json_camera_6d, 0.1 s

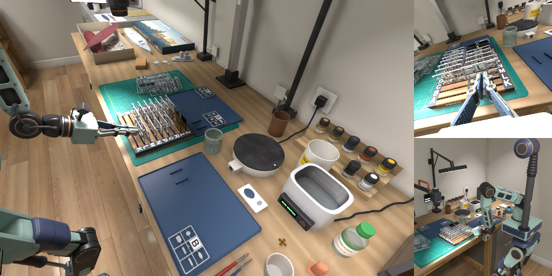R -266 -26 724, 73 4 69, 53 61 -59, 3. Base. Camera 1338, 6 -73 -68
{"arm": {"position": [-0.266, -0.026, 0.724], "rotation": [0.442, -0.793, -0.420, 0.528, 0.608, -0.593], "gripper": 0.003}, "base": [0.000, 0.000, 0.000]}

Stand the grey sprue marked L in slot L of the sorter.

{"arm": {"position": [-0.266, -0.026, 0.724], "rotation": [0.442, -0.793, -0.419, 0.528, 0.608, -0.592], "gripper": 0.000}, "base": [0.000, 0.000, 0.000]}
